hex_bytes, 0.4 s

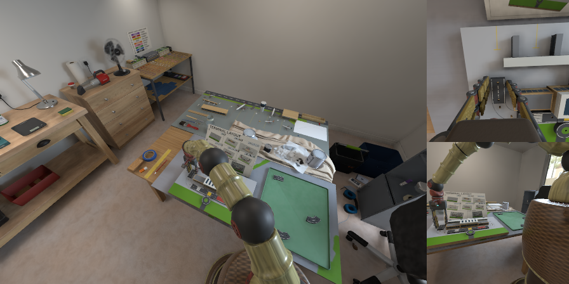R -151 993 618, 0 100 0, 90 0 -44, 44. Base. Camera 1047, 0 74 68, 100 0 0

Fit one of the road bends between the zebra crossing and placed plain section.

7FA8056FB7F98037FDAA2800800800
